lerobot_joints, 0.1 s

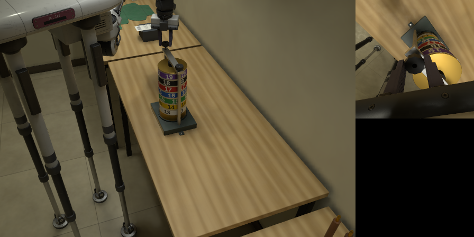R joints -43 112 56 136 50 96 -143, 453 -152 354, 0 0 -100, 67 -74 0, 32. Torso joints 664. Base. Camera -360 -1180 1034, 50 58 -65, 76 -65 0
{"j1.pos": -43.2, "j2.pos": 112.4, "j3.pos": 55.6, "j4.pos": 135.5, "j5.pos": 49.9, "j6.pos": 95.6, "j7.pos": -143.4, "grip.pos": 29, "t1.pos": 664.4, "forward.pos": 0.0, "left.pos": 0.0, "turn_left.pos": 0.0}

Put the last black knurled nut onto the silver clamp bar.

{"j1.pos": -43.4, "j2.pos": 112.1, "j3.pos": 56.1, "j4.pos": 136.4, "j5.pos": 50.8, "j6.pos": 94.8, "j7.pos": -143.6, "grip.pos": 0, "t1.pos": 664.4, "forward.pos": 0.0, "left.pos": 0.0, "turn_left.pos": 0.0}
